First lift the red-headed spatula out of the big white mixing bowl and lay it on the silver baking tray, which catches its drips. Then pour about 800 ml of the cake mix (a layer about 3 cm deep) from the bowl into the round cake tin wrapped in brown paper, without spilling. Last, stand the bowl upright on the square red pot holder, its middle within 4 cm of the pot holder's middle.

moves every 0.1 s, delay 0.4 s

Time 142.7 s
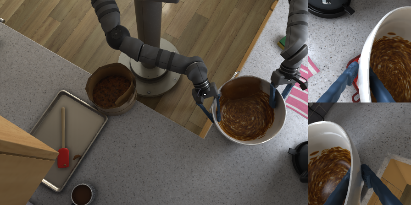C575 R571783307542559431411541480005e466741385 L631775322499581442403486481006e644725443

hold
hold
hold
hold
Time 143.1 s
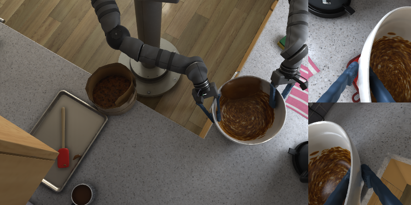C575 R571783307542559431411541480005e466741385 L631775322499581442403486481006e644725443

hold
hold
hold
hold
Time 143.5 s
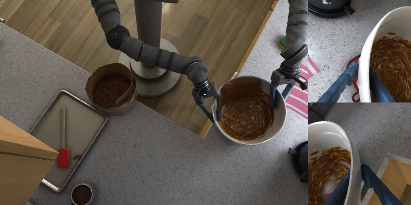C575 R571783307542559431411541480005e466741385 L631775322499581442403486481006e644725443

hold
hold
L498495499
hold
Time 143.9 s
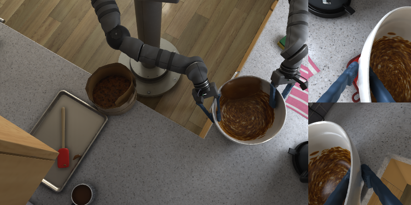C575 R571783308542559431411541480005e466741385 L631775322499581442403486481006e644725443

hold
R502498503 L498496499
R503502502501500498536 L498497499
hold
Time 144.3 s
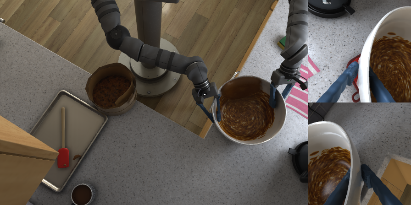C575 R571783308542559431411541480005e466741385 L631775322499581442403486481006e644725443

hold
hold
hold
hold
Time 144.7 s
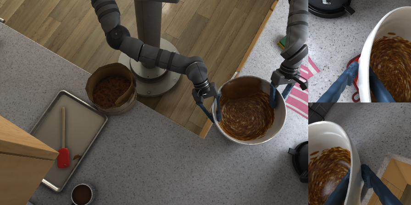C575 R571783308543559431411541480005e466741385 L631775322499581442403486481006e644725443

hold
L498496499500498502500
R499500499499500500505
R498495500
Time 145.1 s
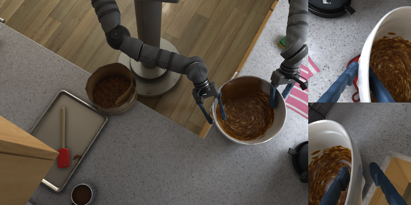C575 R572783308544559432412543480042e466742385 L632776322499581442403486481006e644725443

R495489500499500500505
R491477501
R487467502500501500510
R484458503 L499497499
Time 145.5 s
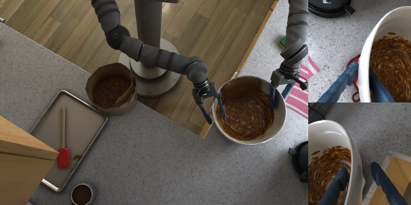C575 R571783308544559432412543480047e466742385 L631776322499581442403486481006e644725443

R481454505500500500512 L500498499499498503500
R476453506 L502501499498498505500
R471455508500500500512e468475490 L503503500498498507500
R467456510 L503506500497498508500
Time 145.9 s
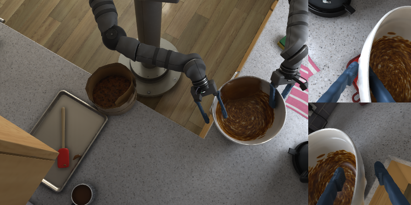C575 R568775309544558432412543480062e462739383 L631776322499582442403486481006e644725442

R465458512500500501504 L503506500498498508500
R465460512 L503506500498498508500
R467464512 L503507500498498507500
R474471509 L502506500498498506500
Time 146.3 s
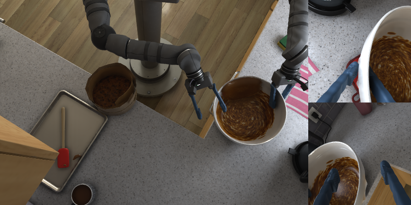C575 R560760311544558431412543480086e453732380 L632778322496581442404481481006e644725443

R482480506 L501504500498497505500
R490489503
hold
hold
